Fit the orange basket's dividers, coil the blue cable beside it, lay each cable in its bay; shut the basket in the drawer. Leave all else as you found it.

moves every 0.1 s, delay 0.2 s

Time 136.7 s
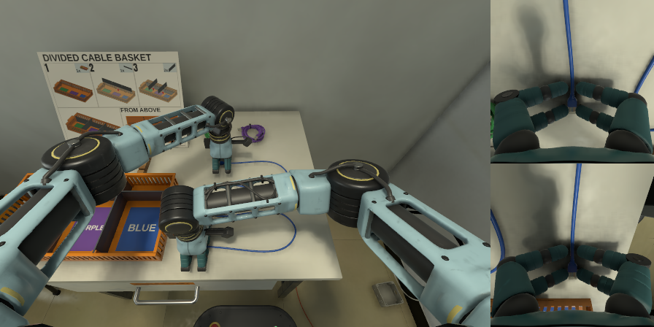C552 R468643293500600500500500400005t519490609i519511609m481512609r481488609e544580297 L479643361500600500501500400004t519509609i519489609m481488609r481512609e433571301 E500552

Rt500505500i500495500m500501500r500499500 Lt500495500i500505500
Rt500505500i500495500 Lt500495500i500505500
Rt500505500i500495500 Lt500499500i500501500
Rt500501499i500499499m500499499r500501499 Lt500497498i500504497m500505498r500495498
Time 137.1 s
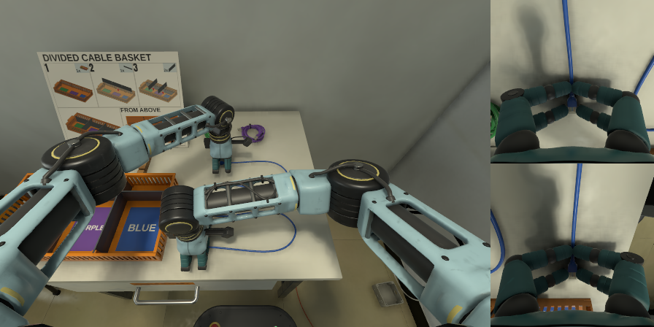C552 R468643293500600500500500400000t519494610i519508609m481513609r481487609e544580297 L479643361500600500501500400000t519506610i519492610m481487609r481513609e433570302 E500552

Rt500503497i500495496m500495497r500505497 Lt500495495i500508494m500508495r500492495
Rt500506495i500491493m500491494r500509494 Lt500493494i500511492m500510493r500490493
Rt500507494i500489492m500489493r500511493 Lr500491494
Rt500507495m500491494 Lt500496497i500507496m500505497r500495497
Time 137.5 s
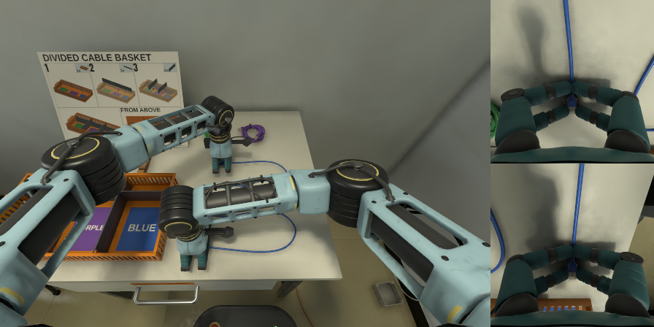C552 R468643293500600500500500400000t519494609i519508609m481511608r481489608e544580297 L479643361500600500501500400000t519506609i519492609m481489608r481511607e433571301 E500552

Rr500509494 Lt500497498i500504497m500503499r500498499
Rt500505497i500492495m500494497r500506497
Rt500503498i500495497m500497498r500503498
Lr500497499
Rm500496498r500504498
Rt500504497i500494496m500495497r500505497
Ri500493496
Ri500493495m500494496r500506496
Rt500505497i500492495m500493496r500507496
Rt500505496i500491494
Rt500506496m500492495r500508495
Rt500506495i500490493
Rm500491494r500509494
Rt500505497i500493496m500494497r500506497
R506498500500505500500t500503498i500495497m500497498r500503498 L501498499500498500500
R514494501500514500500 L501494500500494499500
